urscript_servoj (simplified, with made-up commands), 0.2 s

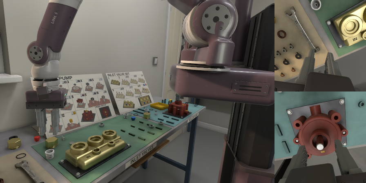R joints 81 17 72 72 1 18 -60, 112 -516 116, 0 -1 -100, -38 -93 1, 58. L joints 12 46 22 86 0 26 -73, 476 273 153, 0 0 -100, -88 -47 0, 24. Torso joints 886. Base. Camera 106 650 378, 26 -95 -20, -96 -27 5
right: servoj([1.4179, 0.3025, 1.2567, 1.2498, 0.0138, 0.3209, -1.0462])
right: rq_move(98)
left: servoj([0.2010, 0.7982, 0.3870, 1.5018, -0.0069, 0.4542, -1.2729])
left: rq_move(189)
set_torso([0.886])
set_base([0.000, 0.000, 0.0000])

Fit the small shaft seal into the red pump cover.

right: servoj([1.4191, 0.2150, 1.2327, 1.3111, 0.0122, 0.3742, -1.0457])
